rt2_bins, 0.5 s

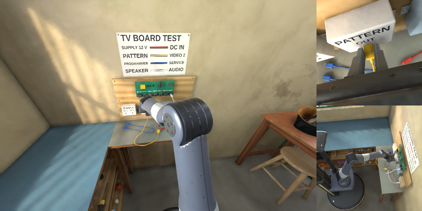R 674 130 903, 67 -1 -74, -1 -100 0, 20. Base. Head -8 32. Camera 30 142 1358, 84 -12 -53, -14 -99 0

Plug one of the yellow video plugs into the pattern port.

0 127 128 128 129 129 128 179 128 128 128 128 128
